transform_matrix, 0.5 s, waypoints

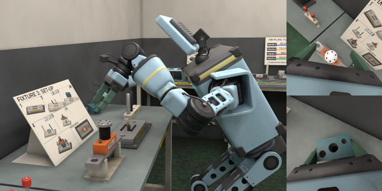R 750 -323 30, 56 34 -75, 54 -84 1, 90. L 580 423 253, 59 20 -78, 33 -94 1, 110. Base. Camera 411 1386 490, 1 -98 -22, -100 -1 -1
right matrix: 0.631 0.538 0.559 0.750 0.414 -0.843 0.344 -0.323 0.656 0.014 -0.754 0.030; gripper: 0.090
left matrix: 0.740 0.330 0.587 0.580 0.263 -0.944 0.199 0.423 0.619 0.007 -0.785 0.253; gripper: 0.110
base: 0.000 0.000 0.000

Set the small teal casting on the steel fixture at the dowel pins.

right matrix: 0.701 0.305 0.645 0.669 0.234 -0.952 0.196 -0.165 0.674 0.013 -0.739 0.106; gripper: 0.078
left matrix: 0.738 0.330 0.588 0.577 0.263 -0.944 0.198 0.423 0.621 0.009 -0.784 0.254
